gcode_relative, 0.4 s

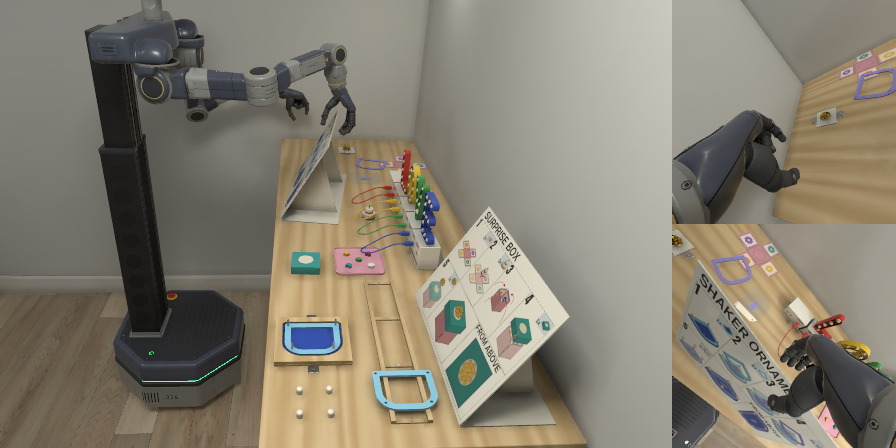R 598 -44 1124, -42 -8 -90, 89 16 -43, 55, tips 15 12 124, 21 82 126, 4 82 125, -13 83 122, -27 86 109. L 488 423 1020, 26 13 -96, -85 -44 -29, 30, tips 15 -16 124, 15 -78 125, 7 -44 74, -10 -40 66, -21 -39 60. Base. Camera 482 -1742 1667, 7 88 -47, 100 -6 4

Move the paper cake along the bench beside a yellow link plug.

T1 G91 G1 X13.6 Y-19.2 Z64.7 A0.9 B-5.5 C-1.0 S62.2
T2 G91 G1 X0.1 Y0.6 Z-0.3 A0.0 B0.0 C0.0 S30.0
